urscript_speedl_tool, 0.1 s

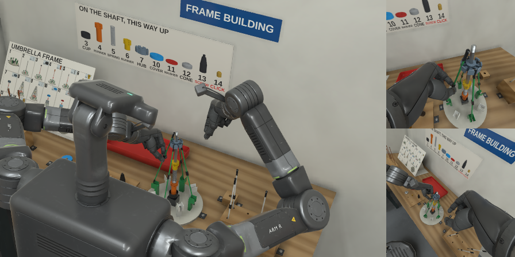R 91 824 1107, -30 95 0, 2 0 100, 5, tips 15 33 124, 15 61 126, 6 43 74, -10 40 66, -22 39 60. L -33 1051 1264, 48 86 -16, -36 3 -93, 0, tips 15 -37 124, 16 -53 126, 6 -44 65, -10 -42 57, -22 -42 52. Base. Camera 1247, 4 59 80, 100 -6 0

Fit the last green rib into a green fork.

speedl(in_tool([0.000, 0.000, 0.000, 0.00, 0.00, 0.00]), a=5) # right
rq_move(243) # right
set_thumb([0.000, 0.000, 0.000]) # right
set_index([0.000, 0.000, 0.000]) # right
set_middle([0.000, 0.000, 0.000]) # right
set_ring([0.000, 0.000, 0.000]) # right
set_little([0.000, 0.000, 0.000]) # right
speedl(in_tool([-0.013, -0.002, 0.025, 0.00, 0.00, 0.00]), a=5) # left
rq_move(255) # left
set_thumb([0.000, 0.000, 0.000]) # left
set_index([0.000, 0.000, 0.000]) # left
set_middle([0.000, 0.000, 0.000]) # left
set_ring([0.000, 0.000, 0.000]) # left
set_little([0.000, 0.000, 0.000]) # left
set_base([0.000, 0.000, 0.00])
